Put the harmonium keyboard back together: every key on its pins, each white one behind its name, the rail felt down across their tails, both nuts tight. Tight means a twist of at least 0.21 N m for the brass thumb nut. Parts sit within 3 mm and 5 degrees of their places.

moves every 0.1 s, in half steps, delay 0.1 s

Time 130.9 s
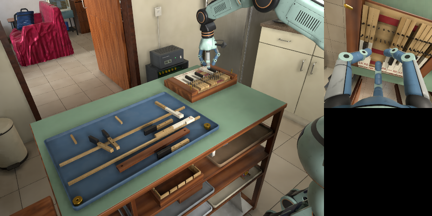C533 R554622534510600501404510474033t500475646i520512646m480513646e592531464

R441498418502588502500
R443500422504590502500
R445500424504590502500
R447500426504588500500
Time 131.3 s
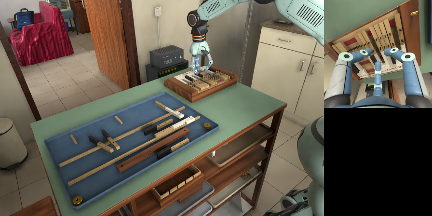C533 R540622515507600499409507540034t500475647i521513646m479513647e587523456

R447500428504590500500
R449500428504590500500
R447500428504590500500
R445500426502590498500
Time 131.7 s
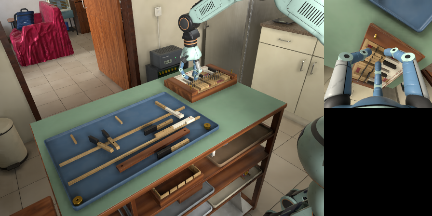C533 R528622500506600498453504588034t500475647i521513646m479513647e581519448

R445500424502590498500
R443500422502590496500
R441502420502590496500
R436514414502588496500
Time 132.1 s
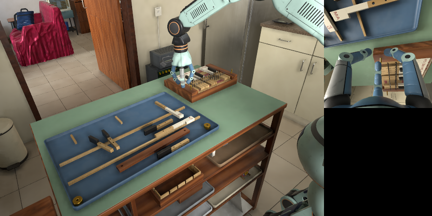C533 R516622483506600497518502598034t500475647i521513646m479513647e575519441

R436528414500584496500
R450546431498570498500
R467558456500552500500
R485550481500530500500
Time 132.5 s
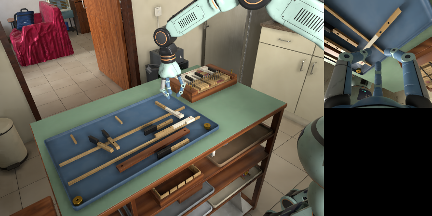C533 R503627466506600494571500571034t500475647i521513646m479513647e567524434

R496538494500516500500
R500520500
hold
hold
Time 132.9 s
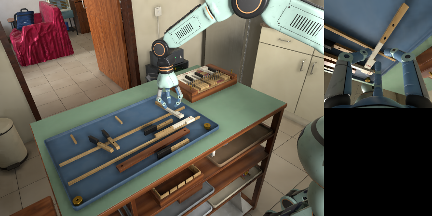C533 R501636463506600493581500559034t500475647i521513646m479513647e564529434

hold
R500506500
R502516498
R502524498
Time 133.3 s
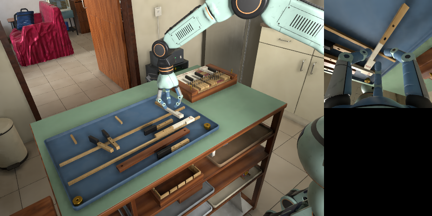C533 R501637463505600493581500559034t500475647i521513646m479513647e564529434

R500524498
R500520500
R500514500
hold
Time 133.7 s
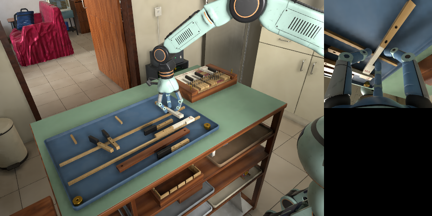C533 R501641463506600493581500559034t500475647i521513646m479513647e563532435

R500502500
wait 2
Rt500505500i496497500m504497500
hold
Rt500505500m504497500
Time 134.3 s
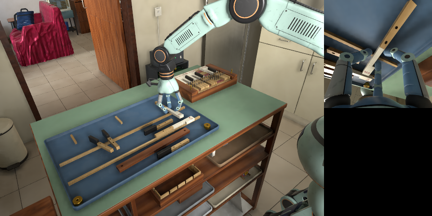C533 R501642463505600493581500559030t500477647i520512647m480512647e563532435

Rt500505500i496498500m504497500
Rt500505500i496498500m504498500
Rt500505500i496498500m504498500
Rt500500499i496497500m505497500
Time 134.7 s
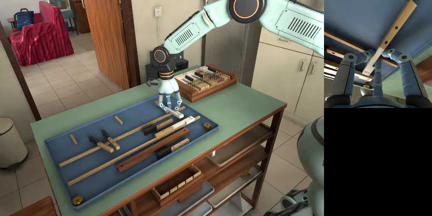C533 R501642463505600493581500559020t500483647i515509647m484509647e563532435

Rt500499500i496497500m500499500
Ri495497500
Ri497498500
Rt500506497i494496496m508495496
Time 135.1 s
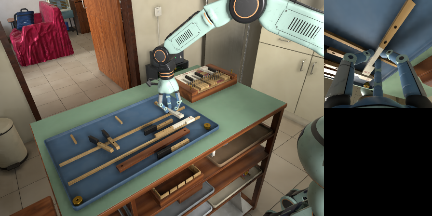C533 R501642463505600493581500559017t500481647i511507647m486508647e563532435

Rt500512494i489492492m515491492
R500498500t500516492i485490489m519489489
R500484500i489490492m512491493
R500464502i492490494m507491495
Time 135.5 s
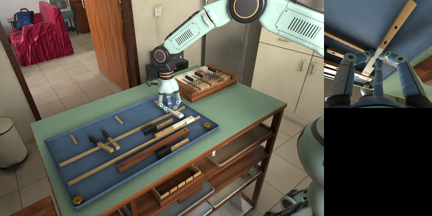C533 R501641463505600493581500559007t500483646i506506644m494506644e563532435

R507438511500492500500t500514494i489491492m511491493
R516422525500478500500m511491492
R533426552500452502500
R549444573498426502500
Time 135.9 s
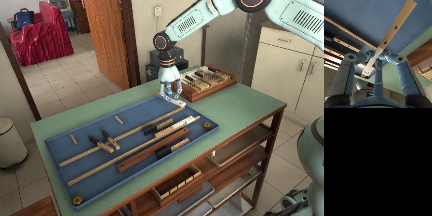C533 R504628467506600494573500569007t500483646i506506644m494506644e567525434

R553466582498412502500
R551486579500410502500
R547496573500410502500
R544500567498410502500
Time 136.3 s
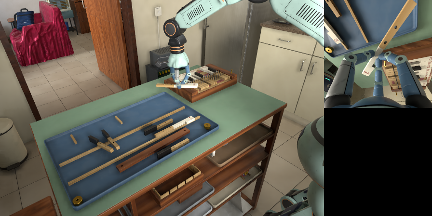C533 R515622484506600497517502598007t500483646i506506644m494506644e574520440

R544500565498408502500
R544500565498408502500
R540500563498410502500
R540500565498410500500
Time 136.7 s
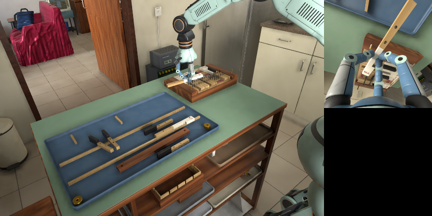C533 R525621498506600499451503587007t500483646i506506644m494506644e579520446

R540500565498410500500
R544500565496408500500
R544500567498410500500
R546502569498410498500
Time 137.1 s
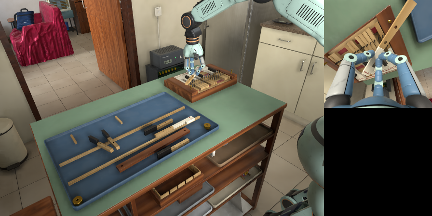C533 R534621512505600501407505537007t500483646i506506644m494506644e584523453

R547502573498408498500
R549504577498410498500
R551510578498418498500
R547516571500432498500
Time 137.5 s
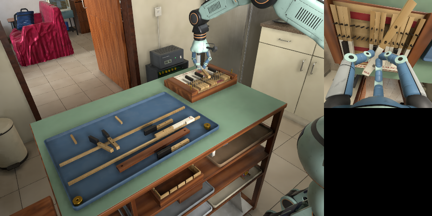C533 R544622528505600502404506472007t500483646i506506644m494506644e588528460

R531522546500454498500
R515526521500472498500
R504518506502486500500
hold
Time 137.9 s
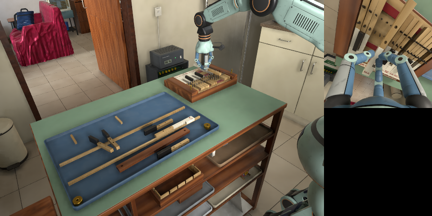C533 R550627537505600503418506444007t500483646i506506644m494506644e591536466

hold
hold
R498506498504504496500
R496512498509506493500
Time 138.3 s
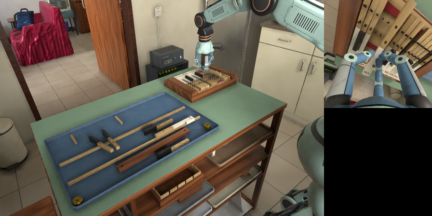C533 R550627537505600504418507444007t500483646i506506644m494506644e592535466

R498516498
R500518500500502496500
R502522502496500496500
R500524502494500496500
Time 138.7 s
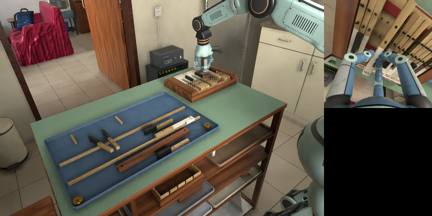C533 R550631537510599507417512446007t500483646i506506644m494506644e590537465

R498516500494498498500
R498506498498494498500
R498500498500496500500
hold
